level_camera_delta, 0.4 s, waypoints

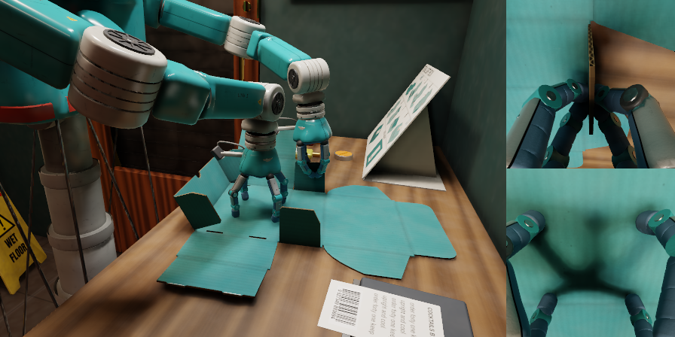R 17 325 646, 0 100 0, 84 0 54, 98, tips 0 -55 124, 54 0 123, 0 57 123, -55 0 123. L 145 288 745, 14 99 -4, -53 11 84, 1, tips 0 7 122, 8 0 122, 0 -8 123, -7 0 122. Base. Camera 340, 0 35 94, 100 -1 0

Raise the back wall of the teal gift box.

R500514500500500501497t500501500i501500501m500498500r501500501 L490490502500500499499t500480486i472500477m500529476r527500478 B500500500
